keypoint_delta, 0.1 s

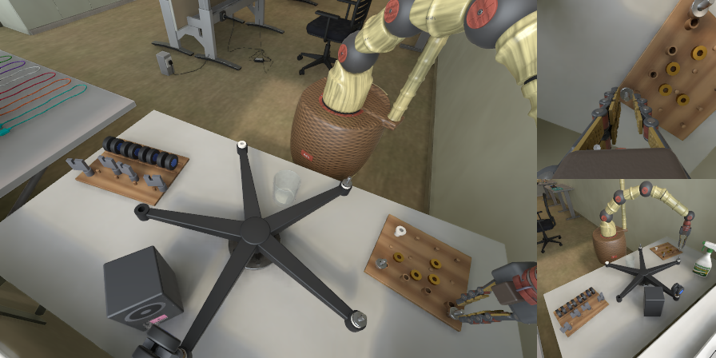R 489 583 112, 0 100 0, -4 0 100, 21. Base. Camera 679, 4 78 63, 100 -6 0

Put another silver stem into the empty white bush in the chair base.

R500512501 B500500500
